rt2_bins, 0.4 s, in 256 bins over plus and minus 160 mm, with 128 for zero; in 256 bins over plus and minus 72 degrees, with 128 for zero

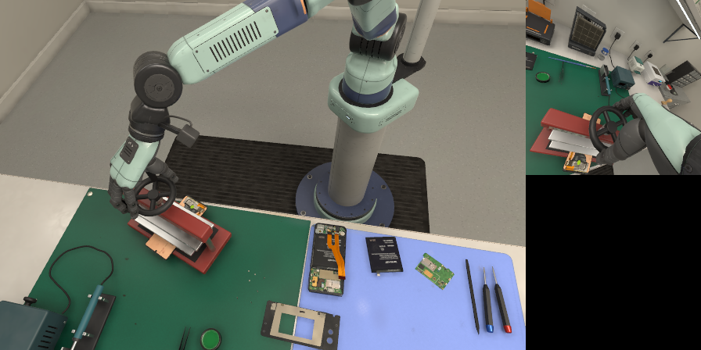R 712 98 183, -1 1 -100, 98 20 -1, 87, tips 14 -4 125, 21 100 126, 4 97 125, -12 96 122, -28 96 107. Camera 671 524 742, -24 -50 -83, -83 55 -9

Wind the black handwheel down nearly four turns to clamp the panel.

0 130 127 129 128 128 46 62 128 128 128 128 128 128 128 128 128 128 128 128 128 128 128
